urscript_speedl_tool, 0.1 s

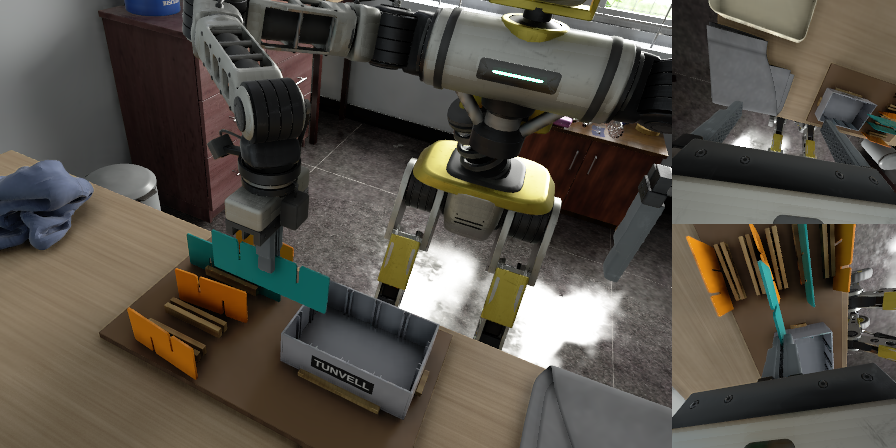R -51 413 449, 0 100 0, 44 0 90, 2. L 302 231 251, 0 100 0, -92 0 39, 110. Base. Camera 1311, 5 61 79, 100 -9 0

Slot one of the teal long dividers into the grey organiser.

speedl(in_tool([-0.216, 0.079, -0.001, 0.00, 0.00, 0.00]), a=5) # right
rq_move(255) # right
speedl(in_tool([0.000, 0.000, 0.000, 0.00, 0.00, 0.00]), a=5) # left
rq_move(0) # left
set_base([0.000, 0.000, 0.00])
